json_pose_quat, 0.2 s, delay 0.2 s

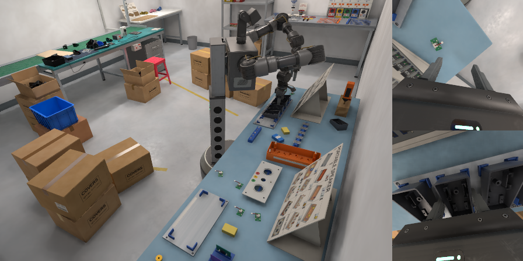R 339 -96 29, 0 0 -100, -53 -85 0, 57. L 499 171 107, 0 0 -100, 2 100 0, 70. Base. Camera -194 -1692 931, -5 82 -57, 100 2 -6
{"right": {"position": [0.339, -0.096, 0.029], "rotation": [0.001, -0.962, 0.274, -0.002], "gripper": 0.057}, "left": {"position": [0.499, 0.171, 0.107], "rotation": [0.001, -0.011, -1.000, 0.002], "gripper": 0.070}, "base": [0.000, 0.000, 0.000]}

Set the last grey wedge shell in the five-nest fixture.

{"right": {"position": [0.338, -0.096, 0.034], "rotation": [0.001, -0.962, 0.274, -0.001], "gripper": 0.070}}
